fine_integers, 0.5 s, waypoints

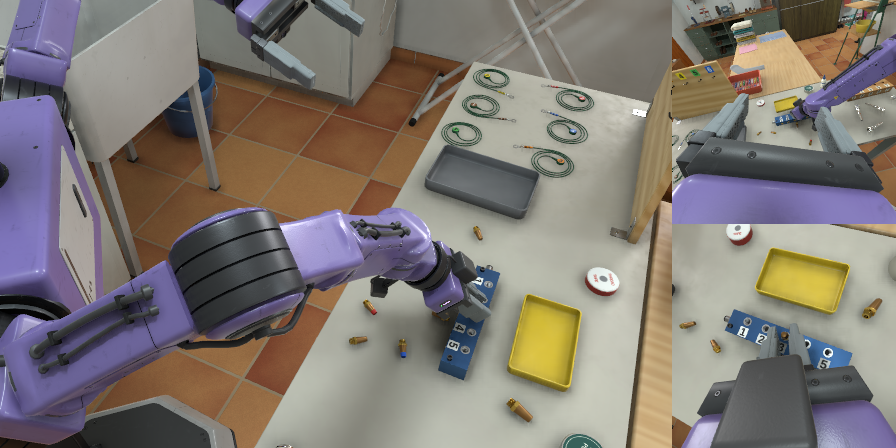R 662 -160 56, 65 -14 -75, -20 -98 0, 17. L 494 61 392, 61 -73 -32, -79 -52 -32, 94. Camera 291 -603 786, 21 66 -72, 96 -29 1
66161,-15963,5650,28537,-2951,10901,1733,49371,6078,39223,19145,-13288,16146,9400

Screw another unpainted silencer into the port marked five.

55596,-14520,5558,29684,-2305,8537,2568,49309,6092,39259,19159,-13279,16157,9400
